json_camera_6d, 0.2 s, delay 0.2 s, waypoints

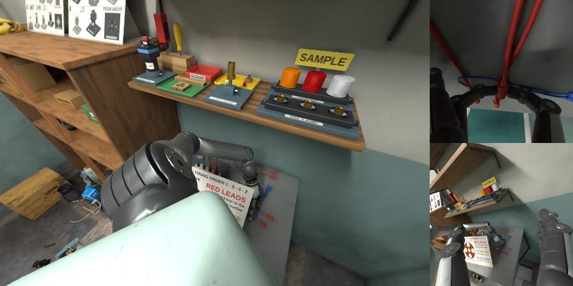R 418 243 83, 3 -63 78, 94 28 19, 126, tips 0 -75 145, 23 74 147, 0 74 147, -23 74 147. L 222 332 818, 26 90 36, 68 -43 59, 9, tips 0 15 128, 23 -100 132, 0 -11 129, -23 -100 132. Base. Head 61 43. Camera 811, 0 -73 -68
{"right": {"position": [0.418, 0.243, 0.083], "rotation": [0.342, -0.724, -0.600, 0.939, 0.283, 0.194], "gripper": 0.126, "thumb": [0.000, -0.075, 0.145], "index": [0.023, 0.074, 0.147], "middle": [0.000, 0.074, 0.147], "ring": [-0.023, 0.074, 0.147]}, "left": {"position": [0.222, 0.332, 0.818], "rotation": [-0.687, -0.091, 0.721, 0.680, -0.430, 0.594], "gripper": 0.009, "thumb": [0.000, 0.015, 0.128], "index": [0.023, -0.100, 0.132], "middle": [0.000, -0.011, 0.129], "ring": [-0.023, -0.100, 0.132]}, "base": [0.000, 0.000, 0.000], "head": [1.067, 0.752]}

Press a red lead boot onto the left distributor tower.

{"right": {"position": [0.417, 0.243, 0.083], "rotation": [0.341, -0.723, -0.601, 0.940, 0.282, 0.194], "gripper": 0.126, "thumb": [0.000, -0.075, 0.145], "index": [0.023, 0.074, 0.147], "middle": [0.000, 0.074, 0.147], "ring": [-0.023, 0.074, 0.147]}, "left": {"position": [0.222, 0.322, 0.809], "rotation": [-0.687, -0.090, 0.721, 0.680, -0.430, 0.594], "gripper": 0.000, "thumb": [0.000, 0.000, 0.118], "index": [0.023, -0.089, 0.139], "middle": [0.000, 0.013, 0.113], "ring": [-0.023, -0.089, 0.139]}, "base": [0.000, 0.000, 0.000], "head": [1.065, 0.751]}
